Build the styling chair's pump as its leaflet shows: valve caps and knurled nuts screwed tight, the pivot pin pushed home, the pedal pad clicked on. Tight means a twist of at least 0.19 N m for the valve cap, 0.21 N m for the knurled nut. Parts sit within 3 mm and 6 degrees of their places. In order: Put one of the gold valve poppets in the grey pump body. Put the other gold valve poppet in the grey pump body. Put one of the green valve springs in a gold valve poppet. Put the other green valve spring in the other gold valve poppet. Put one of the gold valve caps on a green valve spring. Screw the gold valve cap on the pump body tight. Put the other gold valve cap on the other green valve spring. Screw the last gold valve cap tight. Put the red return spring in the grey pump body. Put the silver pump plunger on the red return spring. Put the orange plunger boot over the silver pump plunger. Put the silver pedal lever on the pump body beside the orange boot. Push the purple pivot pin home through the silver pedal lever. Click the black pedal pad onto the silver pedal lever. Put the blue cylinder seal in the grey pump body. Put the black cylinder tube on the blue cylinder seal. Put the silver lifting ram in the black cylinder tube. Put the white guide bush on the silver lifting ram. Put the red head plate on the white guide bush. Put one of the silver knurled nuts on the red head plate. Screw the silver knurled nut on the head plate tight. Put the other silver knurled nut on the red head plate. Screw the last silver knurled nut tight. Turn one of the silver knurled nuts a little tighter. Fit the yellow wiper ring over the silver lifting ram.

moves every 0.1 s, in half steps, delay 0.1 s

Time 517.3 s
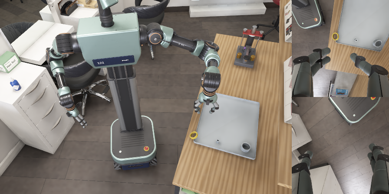C550 R362827478500600500582500443126t500425646i512574647m488574647e339732545 L567750432500600500598500478047t500533645i512469646m488468646e578711508

L499574502500556500500
L499584502500564500500
L497588501498568499500
L497584501498566499500
L499574502500560500500
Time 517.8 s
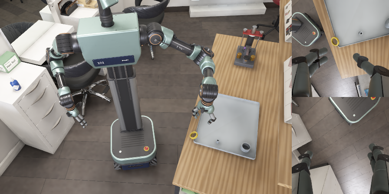C550 R362827478500600500582500443126t500425646i512574647m488574647e339732545 L567771432500600500574500432058t500538645i512463646m488462646e572723510

L499560502500548500500
L499542502498532499500
L499522502498518499500
hold
hold
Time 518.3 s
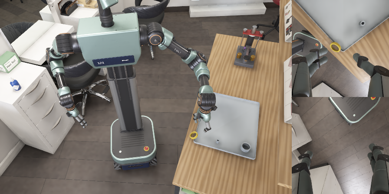C550 R362827478500600500582500443126t500425646i512574647m488574647e339732545 L567785432499600500543500410058t500538645i512463646m488462646e566732512

hold
B499496495
B496485481
B491470463
B486457449
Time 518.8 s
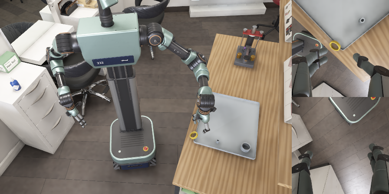C550 R360827480499600500581501441126t500425646i512574647m488574647e337732547 L563786429499600499541500409058t500538645i512463646m488462646e563732509

B484452442
B486455446
B489465457
B494480475
hold
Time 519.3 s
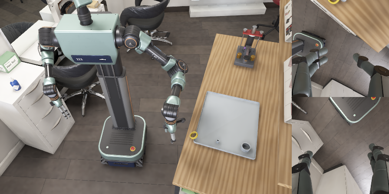C550 R327828503501600500569499427126t500425646i512574647m488574647e320732573 L517784416500600499523499403058t500538645i512463646m488462646e535732493

hold
hold
hold
hold
hold
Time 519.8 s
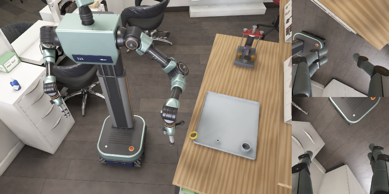C550 R329827504499600500568501426126t500425646i512574647m488574647e320732574 L518786414499600500522500402058t500538645i512463646m488462646e534732492

hold
hold
hold
hold
L511506509500508496500
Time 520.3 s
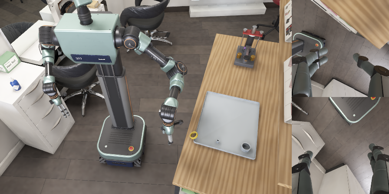C550 R328827504500600500568500426126t500425646i512574647m488574647e320732574 L517785414499600500522500402058t500538645i512463646m488462646e534732492

L526514519500518488500
L545526530499526481500
L562536537500534477500
L569540540499540474500
L573542542500542472500
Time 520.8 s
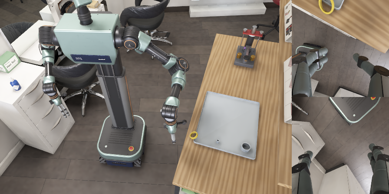C550 R328827504500600500568500426126t500425646i512574647m488574647e320732574 L526791420512599499503498400058t500538645i512463646m488462646e538728498

L572544543501542470500
L567542543500540472500
L566540542500540472500
L563538538499538474500
L549530531499528481500
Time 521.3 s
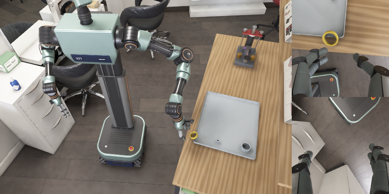C550 R328827504500600500568500426126t500425646i512574647m488574647e320732574 L546803431535593490465503406058t500538645i512463646m488462646e545719508

L534520522501518487500
L517510510500510493500
hold
hold
hold
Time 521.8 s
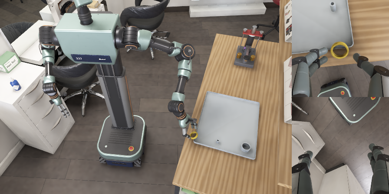C550 R328827504500600500568500426126t500425646i512574647m488574647e320732574 L555808435542589483451507413058t500538645i512463646m488462646e546715512

hold
L504510500
L510520499503500499500
L511524497
L510522494
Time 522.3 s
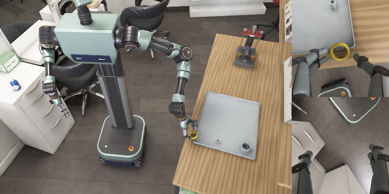C550 R328827504500600500568500426126t500425646i512574647m488574647e320732574 L556811435543589484451508413058t500538645i512463646m488462646e544719513

L509520496
L508516498t500496500i500504500m500504500
L504508500t500495500i500505500
L500502500500498500500m500505500
Lt500495500i500505500m500504500
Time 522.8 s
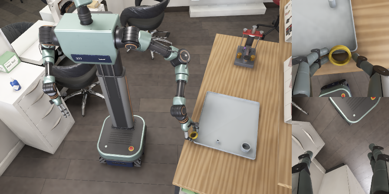C550 R328827504500600500568500426126t500425646i512574647m488574647e320732574 L558815434543589484451508413052t500535645i512466646m488465646e540726513

L499498502500500500500m500504500
L499498502i500502500m500501500
Lt500495499i500504500m500504500
hold
Lt500495499i500504500m500504500
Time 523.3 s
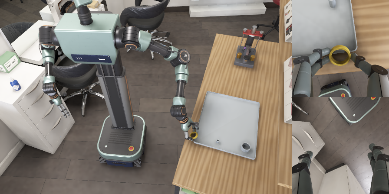C550 R328827504500600500568500426126t500425646i512574647m488574647e320732574 L558815434543589485451508413044t500531645i512470646m488469646e540726513

Lt500495499i500504499m500504499
Lm500503500
Lt500498500
L498500499i500501500m500501500
hold
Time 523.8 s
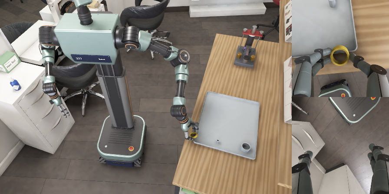C550 R328827504500600500568500426126t500425646i512574647m488574647e320732574 L558815434543589485451508413038t500528645i512473646m488472646e540726513

Lt500500501
hold
hold
L502486501
L505474499501500503500m500500501
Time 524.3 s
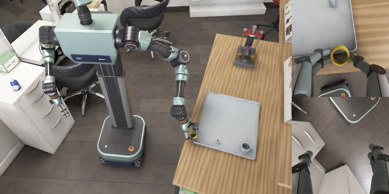C550 R328827504500600500568500426126t500425646i512574647m488574647e320732574 L558815434543589485452508413039t500529646i512472646m488472646e540726513

L509474496502500508500
L515480495505500515500t500500499i500500501
L525480493509500521500
L531478490510500527500
L536476486511500529500
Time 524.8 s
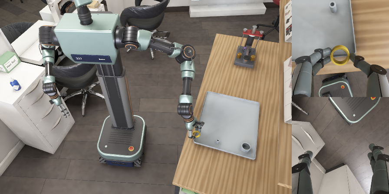C550 R328827504500600500568500426126t500425646i512574647m488574647e320732574 L562809433531594489451506413040t500529645i512472647m488471647e546715508

L537474484512500532500
L536474486510500531500
L532476488509500528500t500499500m500500499
L523484492507500520500
L514490496505500515500
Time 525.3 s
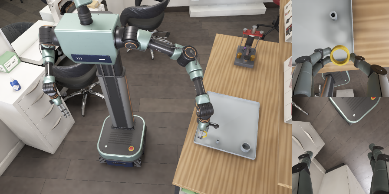C550 R328827504500600500568500426126t500425646i512574647m488574647e320732574 L571804429504600498450500414041t500529645i512472647m488471647e548712500

L505494499i500501499
L500496500
hold
L499496502500500500500
hold
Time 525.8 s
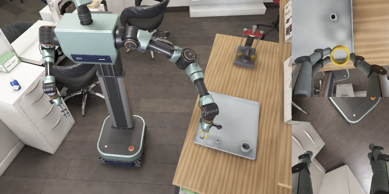C550 R328827504500600500568500427126t500425646i512574647m488574647e320732574 L572803429500600500450500414040t500529645i512472646m488471646e546714498

hold
L500486493500486500500
L499470481498470499500
L501454470497452501500
L500442463496438502500
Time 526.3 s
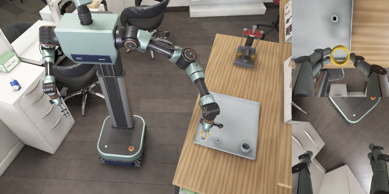C550 R328827504500600500568500426126t500425646i512574647m488574647e320732574 L573799426500600499464499407040t500529645i512472646m488471646e546713497

L501434459496432500500
L500430456496428500500
L500432456496426502500
L500432456496426502500
L500432456497426501500
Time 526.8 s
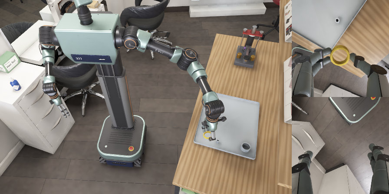C550 R328827504500600500568500426126t500425646i512574647m488574647e320732574 L573782414500600495527496404040t500529645i512472646m488471646e547710492

L500430456496424500500
L499432458496426500500
L499432458496428500500
L500434456497428501500
L500434456497426501500
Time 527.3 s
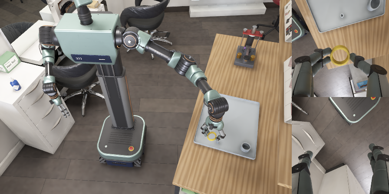C550 R328827504500600500568500426126t500425646i512574647m488574647e320732574 L574764402504600493582493444040t500529645i512472646m488471646e543711481

L499436458496430500500
L501438462496434500500
L499450469497448501500
L498464480497462501500
L498480492498480499500
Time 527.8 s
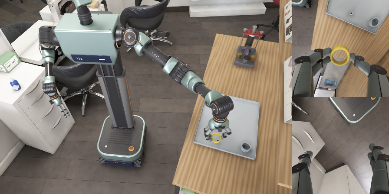C550 R328827504500600500568500427126t500425646i512574647m488574647e320732574 L574749391506600494600494498040t500529645i512472646m488471646e536709465

hold
hold
hold
hold
hold
B498501502
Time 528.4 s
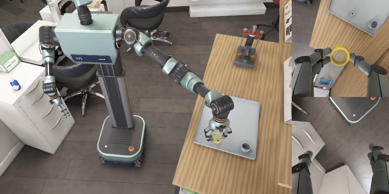C550 R328827504500600500568500426126t500425646i512574647m488574647e320732574 L574748391507600493600493503040t500529645i512472646m488471646e534709463

B494506509
B487514520
B480522531
B474528540
B467534549
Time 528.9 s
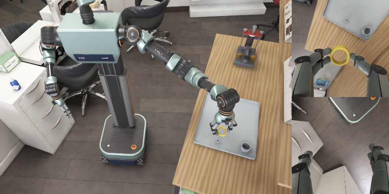C550 R334828503500600500572500430126t500425646i512574647m488574647e323732574 L585747403508600494599493508040t500529645i512472646m488471646e544709474

B462538556
B458541562
B454545568
B452546571
B451548573
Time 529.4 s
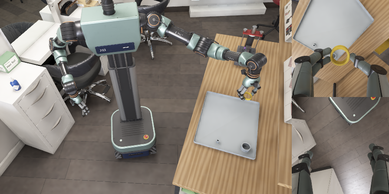C550 R366827506500600500585500447126t500425646i512574647m488574647e339732572 L633748462508600496595493530040t500529645i512472646m488471646e576709522

B450548574
B453546570
B453546569
B458542563
B462537557
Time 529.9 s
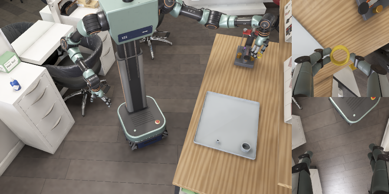C550 R402827518500600500596500472126t500425646i512574647m488574647e359732574 L672748547509600498584494554040t500529645i512472646m488471646e600709589

B467533550
B472528542
B480521531
B486515522
B493508511
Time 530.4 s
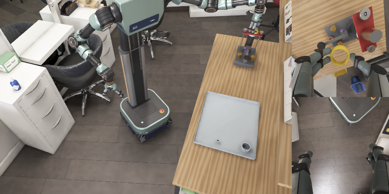C550 R422827531500600500599500489126t500425646i512574647m488574647e370732578 L683748607509600499573494568040t500529645i512472646m488471646e605709635

hold
hold
hold
hold
hold
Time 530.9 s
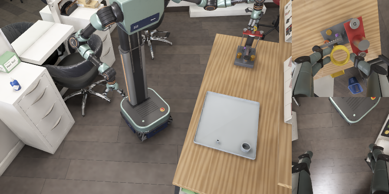C550 R424827532500600500600500491126t500425646i512574647m488574647e372732579 L683747612510600500572493569040t500529645i512472646m488471646e606709640

hold
hold
hold
hold
L497496501
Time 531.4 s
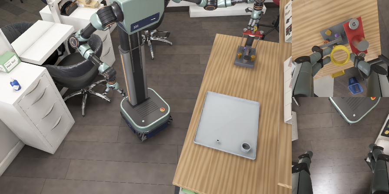C550 R425827532500600500600500491126t500425646i512574647m488574647e372732579 L684748613509600500572493569040t500529645i512472646m488471646e606709640

L503496511498494499500
L509494521498486499500
L516492532496480500500
L521490540494474499500
L524490543495470497500
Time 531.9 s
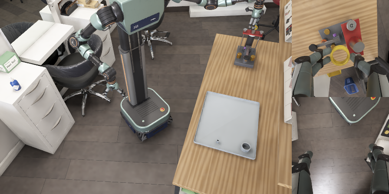C550 R425827532500600500600500491126t500425646i512574647m488574647e372732579 L686747617510600499566495575040t500529645i512472646m488471646e606707641

L522492542495470497500
L519502536495470497500
L513512526496472500500
L505518515496478500500
L500516504498484499500
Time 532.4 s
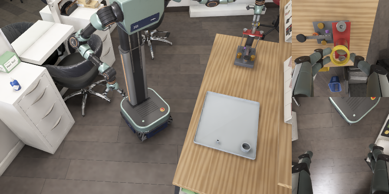C550 R425827532500600500600500491126t500425646i512574647m488574647e372732579 L692748626511599497543498590040t500529645i512472646m488471646e608702641

L499508502
hold
hold
L495496501498500499500
hold
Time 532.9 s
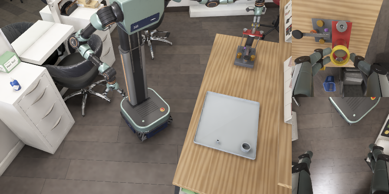C550 R425827532500600500600500491126t500425646i512574647m488574647e372732579 L692750627512599497536499593040t500529645i512472646m488471646e607703641

hold
L499504502
L499514502
L497524501
L496532502
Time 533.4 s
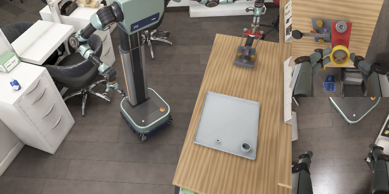C550 R425827532500600500600500491126t500425646i512574647m488574647e372732579 L692752627512599496536499593040t500529645i512472646m488471646e607703642

L496538502
L497538501
L497532501
L497528501i500501500
L497518501m500503500
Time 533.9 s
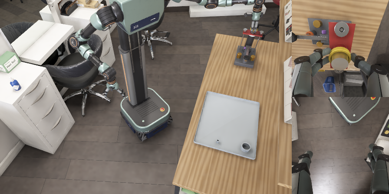C550 R425827532500600500600500491126t500425646i512574647m488574647e372732579 L692762627512599496536499593043t500530645i512471646m488469646e606706642

Lt500497500i500501500
Lt500498500
hold
Lt500499500m500502500
L499498502m500501500
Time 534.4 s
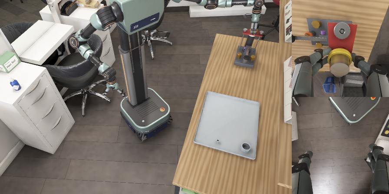C550 R425827532500600500600500491126t500425646i512574647m488574647e372732579 L692764627512599496536499593042t500530646i512472646m488469647e606707641

L499496502t500501500i500499500m500499500
Lt500502500i500498500m500498500
L497494501t500504500i500496500m500496500
L497482501t500505500i500495500m500495500
L497468501t500507500i500491500m500494500
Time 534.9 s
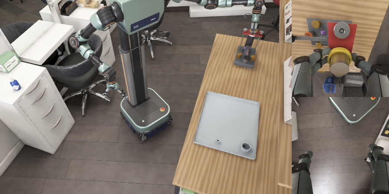C550 R425827532500600500600500491126t500425646i512574647m488574647e372732579 L692764627512599496536499593047t500533646i512470646m488467647e606707641

L497462501m500496500
L497466501
L497478501
hold
hold
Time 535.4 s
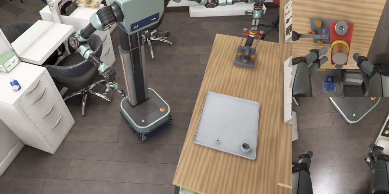C550 R425827532500600500600500491126t500425646i512574647m488574647e372732579 L692757627512599496536499593059t500539646i512462646m488462647e607705642

Li500500501
hold
L496496502
hold
L496496502
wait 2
L497476501t500504500i500496500m500496500
L496458500t500505500i500495500m500495500
